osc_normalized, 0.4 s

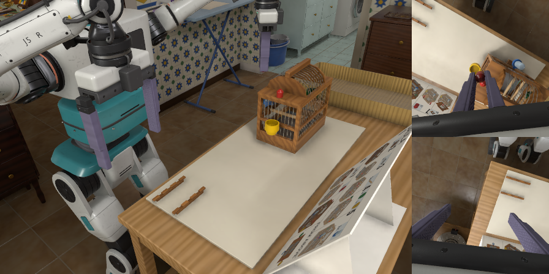R 420 -259 320, 0 0 -100, 0 100 0, 128. L 464 257 301, 0 -1 -100, -48 88 -1, 20. Base. Camera 838 -611 670, -47 69 -55, 84 54 -5

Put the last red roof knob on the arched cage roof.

[0.000, 0.000, 0.000, 0.000, 0.000, 0.000, -1.00, 0.187, 0.585, 0.218, -0.004, -0.005, 0.297, 1.00, 0.000, 0.000, 0.000]
